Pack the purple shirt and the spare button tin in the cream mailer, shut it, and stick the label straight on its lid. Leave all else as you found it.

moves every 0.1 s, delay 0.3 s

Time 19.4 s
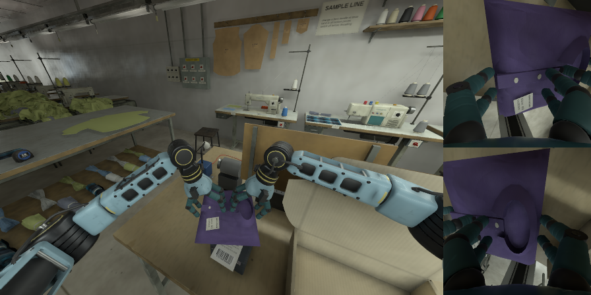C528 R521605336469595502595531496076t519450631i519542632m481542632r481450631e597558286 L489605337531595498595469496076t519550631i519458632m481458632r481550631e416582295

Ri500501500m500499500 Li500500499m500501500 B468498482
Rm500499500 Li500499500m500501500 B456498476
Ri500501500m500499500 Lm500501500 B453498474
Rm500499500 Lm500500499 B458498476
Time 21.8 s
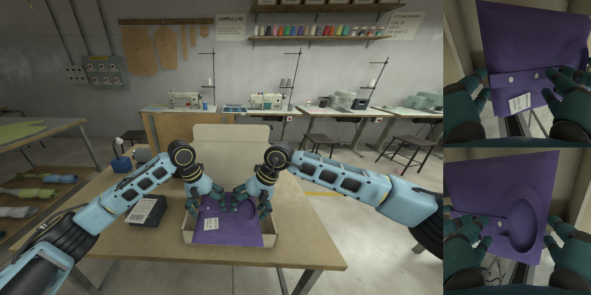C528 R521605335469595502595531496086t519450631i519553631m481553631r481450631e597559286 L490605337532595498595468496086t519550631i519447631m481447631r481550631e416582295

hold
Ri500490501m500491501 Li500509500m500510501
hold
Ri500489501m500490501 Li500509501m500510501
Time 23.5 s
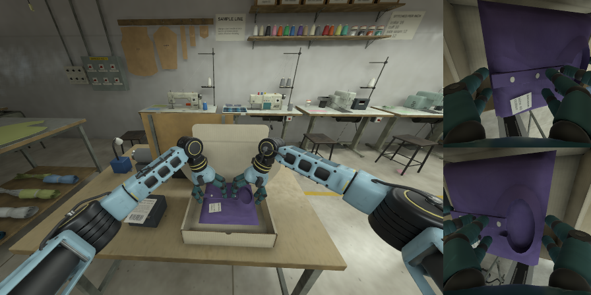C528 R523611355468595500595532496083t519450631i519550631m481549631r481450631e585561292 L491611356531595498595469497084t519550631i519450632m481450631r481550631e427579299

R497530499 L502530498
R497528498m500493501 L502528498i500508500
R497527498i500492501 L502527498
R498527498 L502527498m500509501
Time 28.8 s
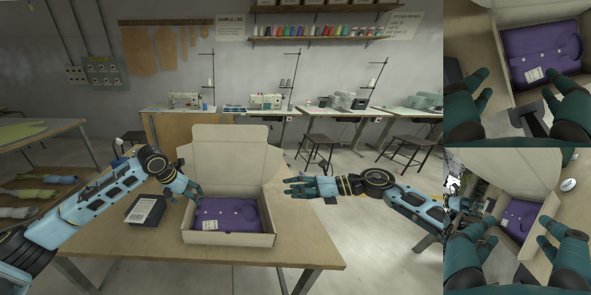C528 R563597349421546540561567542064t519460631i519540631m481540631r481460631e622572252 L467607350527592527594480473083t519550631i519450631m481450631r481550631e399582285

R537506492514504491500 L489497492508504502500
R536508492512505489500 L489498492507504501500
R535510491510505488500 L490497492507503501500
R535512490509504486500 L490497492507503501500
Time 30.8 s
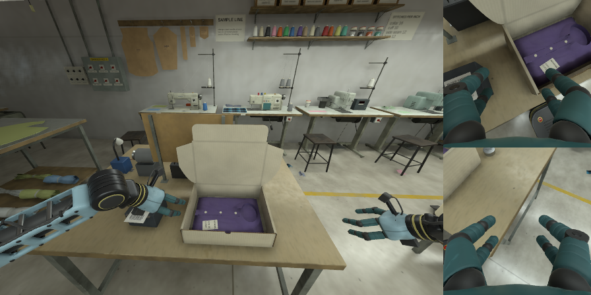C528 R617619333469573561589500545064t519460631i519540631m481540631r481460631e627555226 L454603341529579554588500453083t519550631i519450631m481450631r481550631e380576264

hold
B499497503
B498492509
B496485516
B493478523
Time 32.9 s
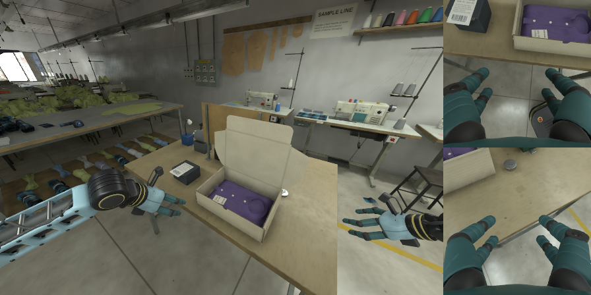C528 R617618333469573561589500545064t519460631i519540631m481540631r481460631e631556229 L454603341529579554588500453083t519550631i519450631m481450631r481550631e383576259

B484439566
B485442562
B486446558
B487450553
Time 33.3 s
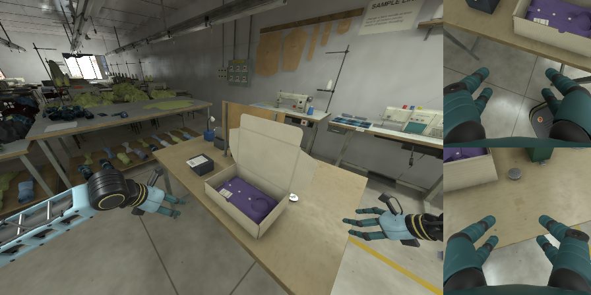C528 R617619333469573561589500545064t519460631i519540631m481540631r481460631e627556227 L454603341529579554588500453083t519550631i519450631m481450631r481550631e380576264

B488455547
B490461541
B491468535
B492474529
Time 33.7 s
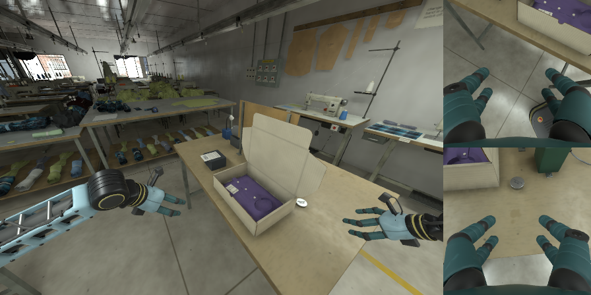C528 R617619333469573561589500545064t519460631i519540631m481540631r481460631e629556228 L454603341529579554588500453083t519550631i519450631m481450631r481550631e381576261

B494480521
B496487514
B498494507
hold
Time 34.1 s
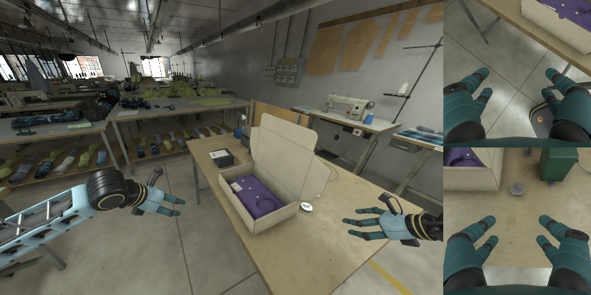C528 R616619333469573561589500545064t519460631i519540631m481540631r481460631e627555227 L453603341529579554588500453083t519550631i519450631m481450631r481550631e380576262

hold
hold
hold
R496503511501497501500
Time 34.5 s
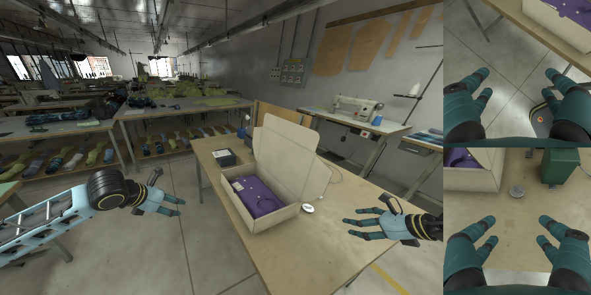C528 R616619333469573561589500545064t519460631i519540631m481540631r481460631e627555226 L453603341529579554588500453083t519550631i519450631m481450631r481550631e379576263

R491508524503495502500
R486512539504492502500
R484515547505490503500
R482517552505489503500
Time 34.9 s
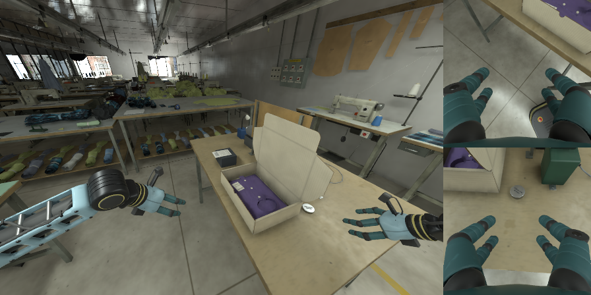C528 R616619333469573561589500546064t519460631i519540631m481540631r481460631e627556227 L454603341529579554588500453083t519550631i519450631m481450631r481550631e380576264

R481518553506489503500
R480518550505490503500
R479518545505492502500
R479518534503494501500
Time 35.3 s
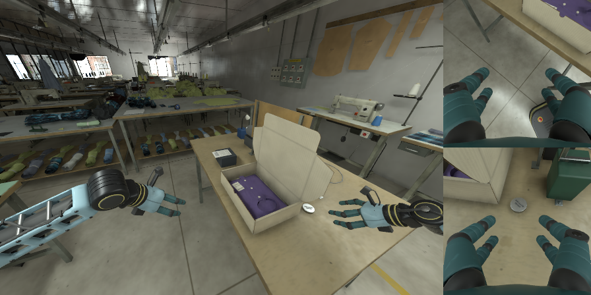C528 R611624349458568560583501556064t519460631i519540631m481540631r481460631e625574244 L454603340529579554588500453083t519550631i519450631m481450631r481550631e380576263

R481518524
R486513513
hold
hold
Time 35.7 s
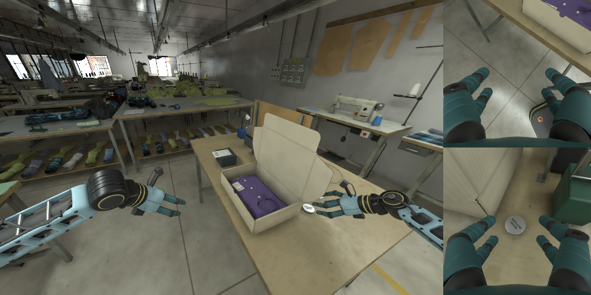C528 R606629362451564559577501563064t519460631i519540631m481540631r481460631e619582255 L454603340529579554588500453083t519550631i519450631m481450631r481550631e380576263

hold
hold
R496504503t500501500i500499500m500499500r500501500
R492509506
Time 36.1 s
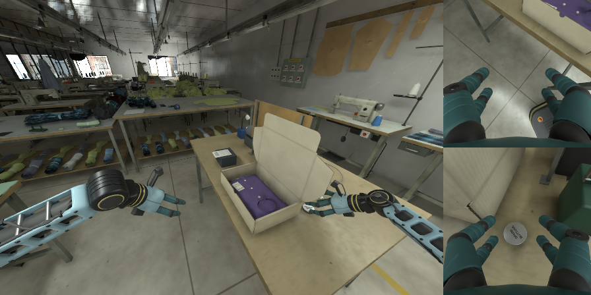C528 R602633366451564558577500564064t519460631i519540631m481540631r481460631e616584259 L454603340529579554588500453083t519550631i519450631m481450631r481550631e380576263

R491513507
R492513506
R494513504
R495512503t500506500i500494500m500494500r500506500
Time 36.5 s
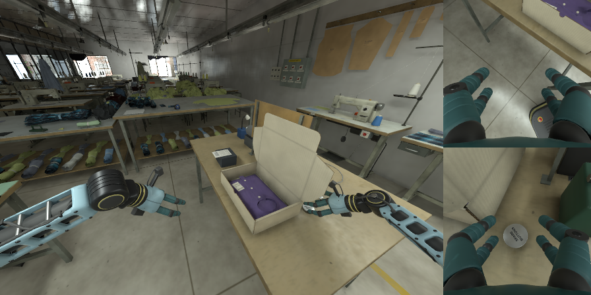C528 R601634367451564559577500564063t519461631i519540631m481540631r481461631e615585260 L454603340529579554588500453083t519550631i519450631m481450631r481550631e380576263

R496509501t500501500i500498500m500499500r500502500
Rt500505499i500492499m500493499r500508499
Rt500505500i500495500m500495500r500505500
Ri500495500m500495500r500505500
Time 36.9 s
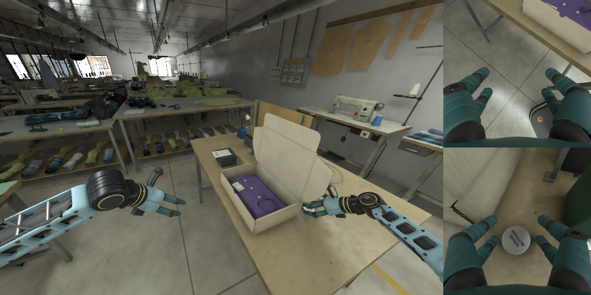C528 R599639369451564559577500564057t519464631i519537631m481537631r481463631e613587262 L454603340529579554588500453083t519550631i519450631m481450631r481550631e380576263

Rt500505500i500495500m500495500r500505500
Rt500501500i500499500m500498500r500501500
Rt500504499i500493499m500492499r500508499
Rt500509498i500486497m500484497r500515497
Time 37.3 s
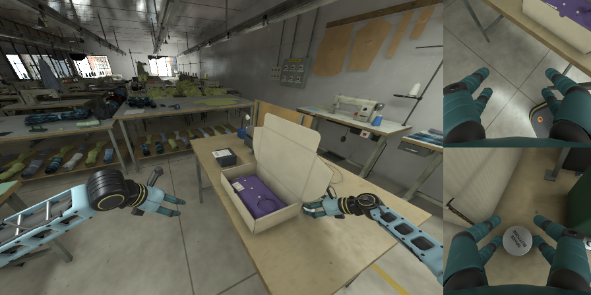C528 R599640369451564559577500564044t519470631i519530631m481532631r481469631e612588263 L454603340529579554588500453083t519550631i519450631m481450631r481550631e380576263

Rt500512497i500481495m500479495r500521495
R500498499i500486496r500520495
R502492498t500494502i500509502m500497500r500502500
R505484495i500514504m500496500r500502500
R512475489m500495500r500503500
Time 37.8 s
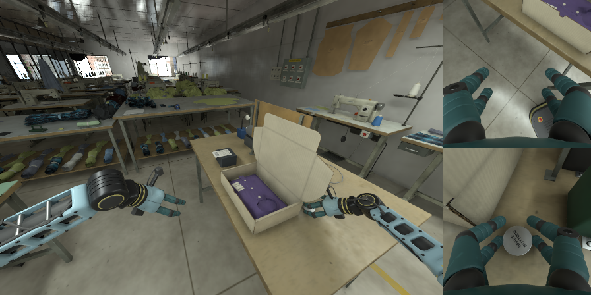C528 R599640369451564559577500564024t519478629i519519629m481531631r481470631e612588263 L454603340529579554588500453083t519550631i519450631m481450631r481550631e380576263

R519469481500501500500
R523467471499503499500m500494499r500505499
R525468461498505499500m500493499r500506499
R524471452497507498500
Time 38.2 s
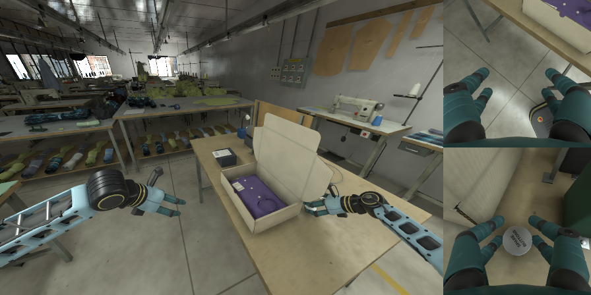C528 R601635367451564559577500564037t519473631i519527631m481531632r481469631e616584259 L454603340529579554588500453083t519550631i519450631m481450631r481550631e380576263

R521474445495510497500m500492499r500507499
R518476442494511497500r500508499
R516477441494511497500m500491499
R514480448495510498500r500509499
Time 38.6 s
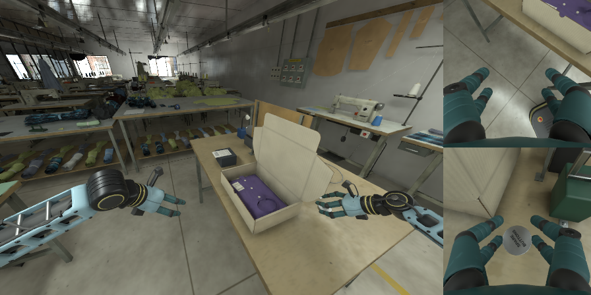C528 R608626357455566560580500560039t519472631i519528631m481531632r481469631e622578249 L454603340529579554588500453083t519550631i519450631m481450631r481550631e380576263

R512484457496508498500m500491498
R507490472497505499500m500490498r500510498
Rr500511498
Rm500490498
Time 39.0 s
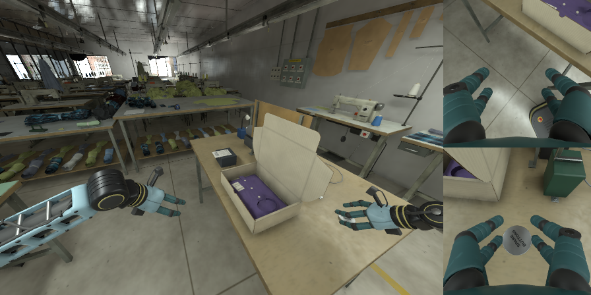C528 R614619339466571562587499549039t519472631i519528631m481530632r481469631e627561231 L454603341529579554588500453083t519550631i519450631m481450631r481550631e380576263

Rm500489498r500512498
hold
Rm500488497
R500499499r500513497
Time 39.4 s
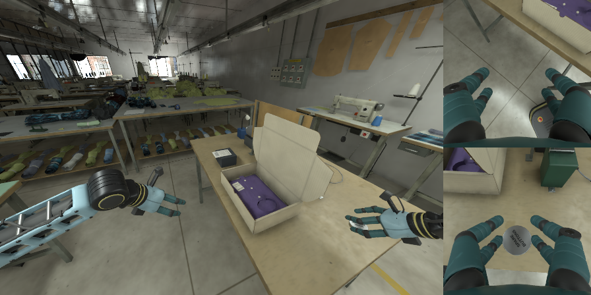C528 R616616333469573561589500545039t519472631i519528631m481530632r481469632e627554226 L454603341529579554588500453083t519550631i519450631m481450631r481550631e380576264

Rr500514497 B500501499
Rm500487497 B501503497
Rr500514497 B502504495
Rr500515497 B502505494
Rm500486497 B502506494
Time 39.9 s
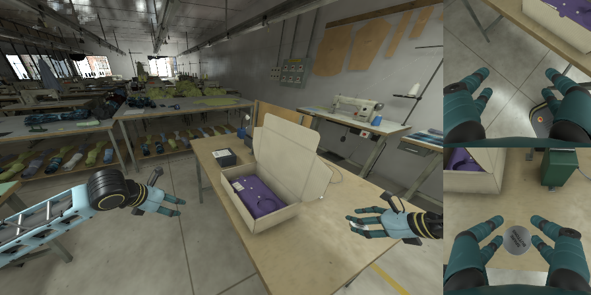C528 R616617333469573561589500545039t519472631i519528631m481530631r481469631e627554226 L454603341529579554588500453083t519550631i519450631m481450631r481550631e379576264

Rr500516496 B502508492
Rm500485496 B503508491
Rr500517496 B503509490
Rm500484496 B503509490
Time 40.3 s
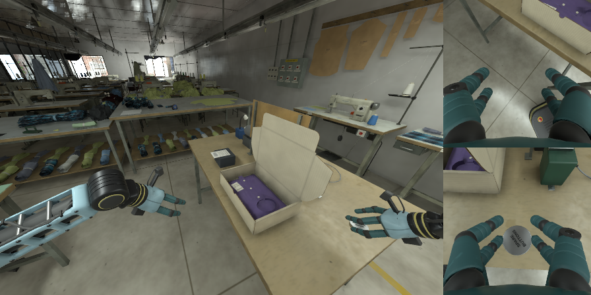C528 R617617333469573561589500545039t519472631i519528631m481530631r481470631e627554226 L454603341529579554588500453083t519550631i519450631m481450631r481550631e380576263

B503510490
Rm500483496r500517496 B503510489
Rr500518496 B503510489
B503509490
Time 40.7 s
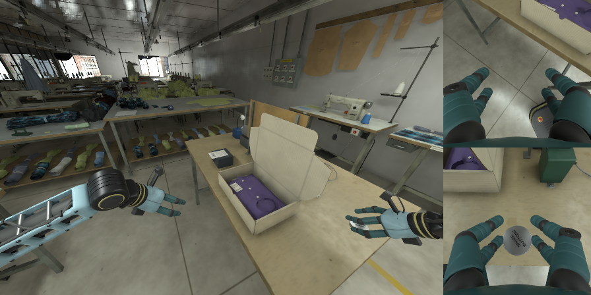C528 R617617333469573561589500545039t519472631i519528631m481530631r481470631e627554226 L454603341529579554588500453083t519550631i519450631m481450631r481550631e380576263

Rm500482496 B503509491
Rr500519496 B503508491
Rm500481495 B503507492
Rr500519495 B502506493
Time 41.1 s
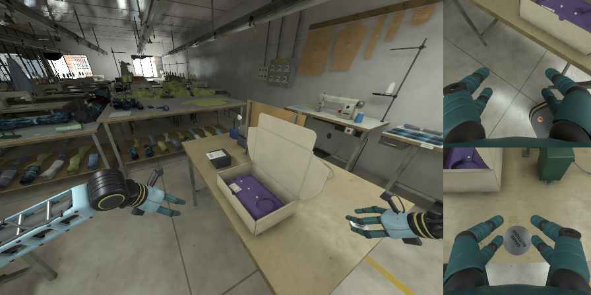C528 R617616333469573561589500545039t519472631i519528631m481530631r481470631e627554226 L454603341529579554588500453083t519550631i519450631m481450631r481550631e380576263

Rm500480495r500520495 B502506494
B501504495
B501503497
Rm500479495r500521494
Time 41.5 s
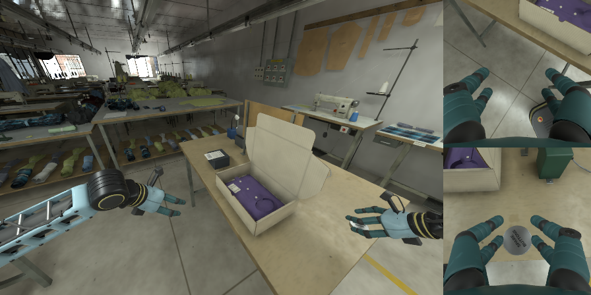C528 R617617333469573561589500545039t519472631i519528631m481530631r481470631e627554226 L454603341529579554588500453083t519550631i519450631m481450631r481550631e380576263

B500501499
Rm500478495 B500501498
B501502497
Rr500522494 B502504496
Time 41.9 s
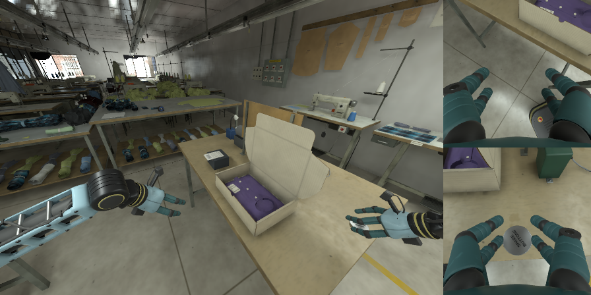C528 R617617333469573561589500545039t519472631i519528631m481530631r481470631e627554226 L454603340529579554588500453083t519550631i519450631m481450631r481550631e380576263

Rm500477494 B502505494
B502506493
B502508492
Rm500476493r500523493 B503509491
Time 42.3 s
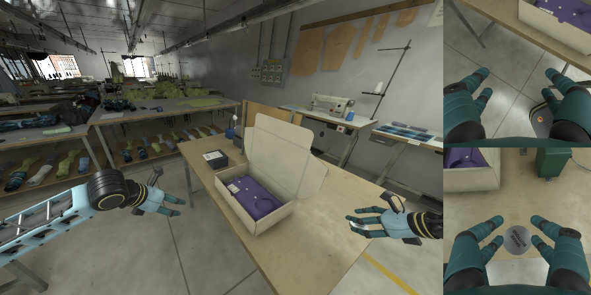C528 R617617333469573561589500545039t519472631i519528631m481530631r481470631e627554226 L454603341529579554588500453083t519550631i519450631m481450631r481550631e380576263

B503509491
Rm500475493 B503509490
Rr500524493 B503509489
B503509489
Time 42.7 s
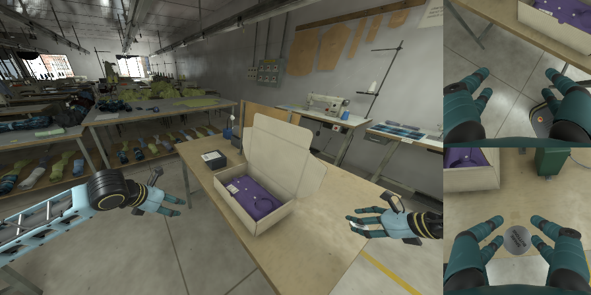C528 R617616333469573561589500545039t519472631i519528631m481530631r481470631e627554226 L454603341529579554588500453083t519550631i519450631m481450631r481550631e380576263

Rm500474492 B503510490
B503510490
Rr500525492 B503509490
Rm500473492 B503508491
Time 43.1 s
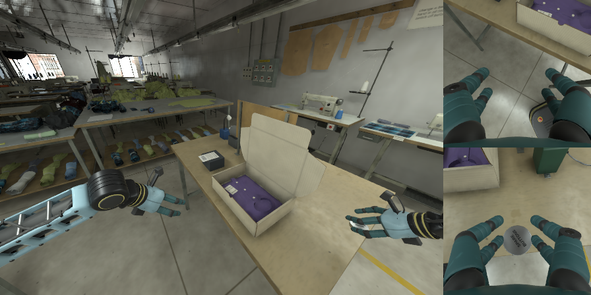C528 R617617333469573561589500545039t519472631i519528631m481530631r481470631e627554226 L454603341529579554588500453083t519550631i519450631m481450631r481550631e380576263

B503508492
Rm500473491r500526492 B502507492
B502506493
Rm500472491 B502504495
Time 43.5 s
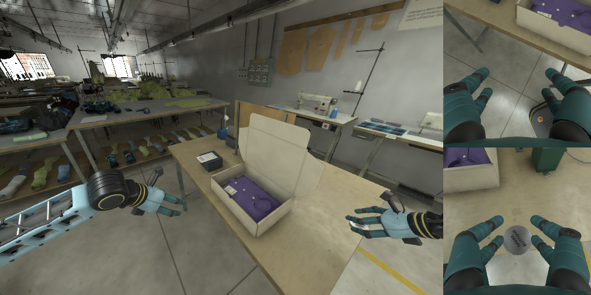C528 R617617333469573561589500545039t519472631i519528631m481530631r481470631e627554226 L454603341529579554588500453083t519550631i519450631m481450631r481550631e380576263

B501503497
Rr500527491
Rm500472490 B500501499
Rm500471490 B501501499
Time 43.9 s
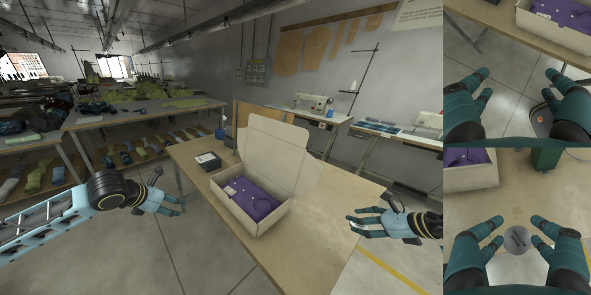C528 R617616333469573561589500545039t519472631i519528631m481530631r481470631e627554226 L454603341529579554588500453083t519550631i519450631m481450631r481550631e380576263

B501502497
Rr500528491 B501503496
B501505495
Rm500470489r500528490 B502506494
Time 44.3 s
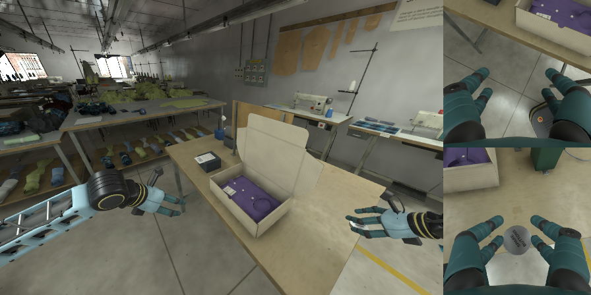C528 R617617333469573561589500545039t519472631i519528631m481530631r481470631e627554226 L454603341529579554588500453083t519550631i519450631m481450631r481550631e380576264

Rr500529490 B502507492
B503508491
B503509491
Rm500469489 B503509490
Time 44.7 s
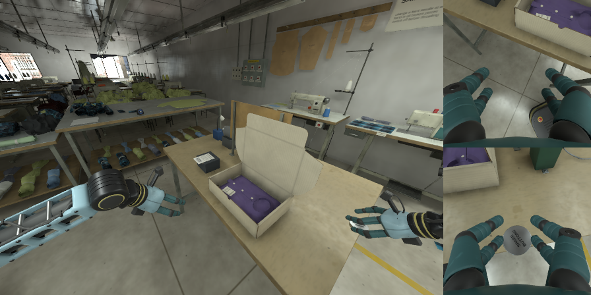C528 R617617333469573561589500545039t519472631i519528631m481530631r481470631e627554226 L454603341529579554588500453083t519550631i519450631m481450631r481550631e380576263

Rr500530490 B503509489
Rr500530489 B503510489
B503510490
Rm500468488 B503510490
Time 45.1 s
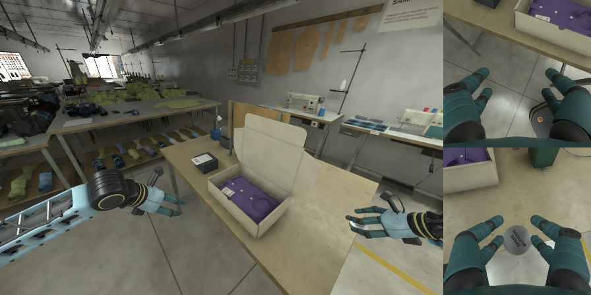C528 R617617333469573561589500545039t519472631i519528631m481530631r481470631e627554226 L454603341529579554588500453083t519550631i519450631m481450631r481550631e380576263

Rr500531489 B503509490
B503509490
B503508491
Rr500531488 B503507492
